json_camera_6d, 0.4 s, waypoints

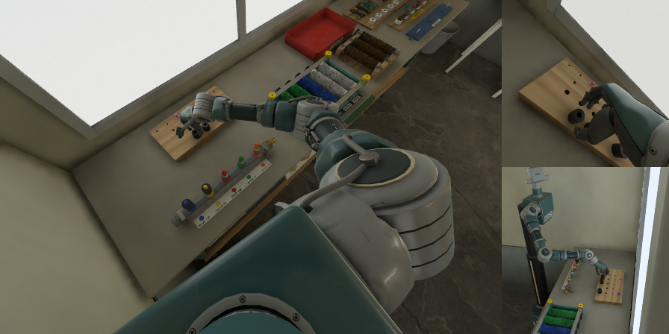R -227 -152 800, 0 39 92, -78 -58 25, 45, tips 15 17 124, 24 77 125, 6 77 125, -10 40 66, -21 39 59. Base. Head -34 66. Camera 753, 0 -40 -91
{"arm": {"position": [-0.227, -0.152, 0.800], "rotation": [-0.630, 0.714, -0.305, -0.777, -0.579, 0.247], "gripper": 0.045, "thumb": [0.015, 0.017, 0.124], "index": [0.024, 0.077, 0.125], "middle": [0.006, 0.077, 0.125], "ring": [-0.010, 0.040, 0.066], "little": [-0.021, 0.039, 0.059]}, "base": [0.000, 0.000, 0.000], "head": [-0.602, 1.151]}

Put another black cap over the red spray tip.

{"arm": {"position": [-0.228, -0.151, 0.804], "rotation": [-0.623, 0.719, -0.308, -0.782, -0.573, 0.245], "gripper": 0.045, "thumb": [0.014, 0.017, 0.124], "index": [0.024, 0.076, 0.125], "middle": [0.006, 0.077, 0.125], "ring": [-0.010, 0.040, 0.066], "little": [-0.021, 0.039, 0.059]}, "base": [0.000, 0.000, 0.000], "head": [-0.602, 1.151]}
